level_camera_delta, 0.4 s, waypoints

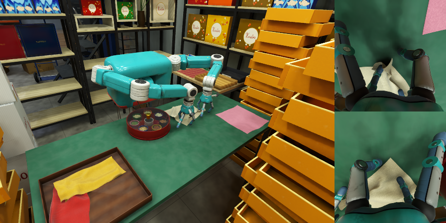R 142 636 928, -1 100 0, -80 -1 60, 50, tips 0 -32 123, 95 0 110, 0 31 123, -96 0 108. L 283 635 1073, 0 100 1, 92 0 -38, 45, tips 0 30 123, 96 0 109, 0 -29 123, -92 0 112. Base. Camera 648, 2 52 85, 100 -4 0

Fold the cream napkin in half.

R495505504500500500481t500506500i502500499m500495501r500500500 L494502501500508500486t500492500i500500500m500507501r496500497 B500500500
